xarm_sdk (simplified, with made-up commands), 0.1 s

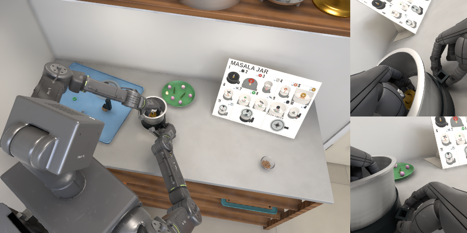R 525 132 24, 18 68 -71, 97 -25 0, 16, tips 13 23 104, 20 52 106, 5 52 105, -8 36 47, -18 35 43. L 537 204 52, -2 1 -100, -95 31 2, 34, tips 12 -15 104, 21 -60 105, 5 -64 106, -8 -36 47, -18 -35 43. Base. Camera 43 -269 1082, 45 31 -83, 62 -78 5
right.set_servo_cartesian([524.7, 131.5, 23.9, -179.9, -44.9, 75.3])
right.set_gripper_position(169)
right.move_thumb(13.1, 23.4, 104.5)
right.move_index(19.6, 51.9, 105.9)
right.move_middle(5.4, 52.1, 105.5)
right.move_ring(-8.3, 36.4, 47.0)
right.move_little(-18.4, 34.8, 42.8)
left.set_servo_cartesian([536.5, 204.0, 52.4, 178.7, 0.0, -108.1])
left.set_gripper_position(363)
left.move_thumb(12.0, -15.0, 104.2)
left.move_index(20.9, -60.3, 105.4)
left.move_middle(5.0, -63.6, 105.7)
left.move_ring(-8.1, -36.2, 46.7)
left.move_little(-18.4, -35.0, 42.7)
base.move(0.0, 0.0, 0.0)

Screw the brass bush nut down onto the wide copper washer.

right.set_servo_cartesian([524.5, 130.7, 24.0, -179.8, -44.8, 75.2])
right.set_gripper_position(13)
right.move_thumb(14.8, 41.2, 99.3)
right.move_index(18.3, 43.4, 103.2)
right.move_middle(4.8, 43.0, 101.4)
right.move_ring(-8.3, 36.6, 46.7)
right.move_little(-18.1, 34.9, 42.9)
left.set_servo_cartesian([539.2, 207.2, 53.6, 180.1, 0.3, -70.0])
left.set_gripper_position(336)
left.move_thumb(11.9, -15.1, 104.2)
left.move_index(20.8, -59.9, 105.4)
left.move_middle(5.4, -59.1, 105.5)
left.move_ring(-8.2, -36.3, 46.5)
left.move_little(-18.1, -35.1, 42.7)
base.move(0.0, -0.1, 0.0)
